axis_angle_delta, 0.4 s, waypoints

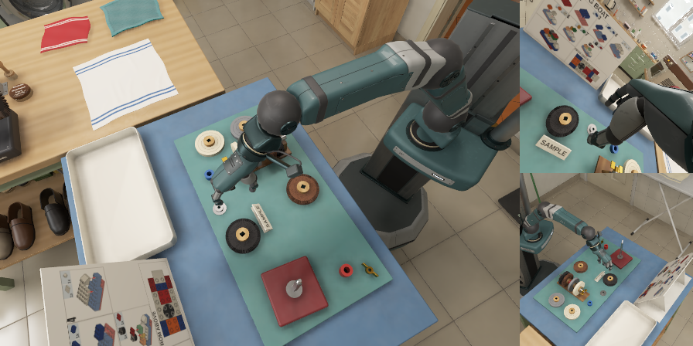R 688 -251 1056, 1 2 -100, 91 -42 0, 43, tips 15 7 125, 16 87 126, 6 43 74. Base. Camera 820 -22 1647, -31 -34 -89, -67 74 -4

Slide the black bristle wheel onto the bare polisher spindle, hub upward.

position: 3.6 3.2 -10.9; rotation: 0.39 -0.23 0.89 2.5; gripper: 4.4; thumb: 0.0 -0.1 0.0; index: 0.0 0.1 0.0; middle: 0.0 0.0 0.1
base: 0.0 0.0 0.0
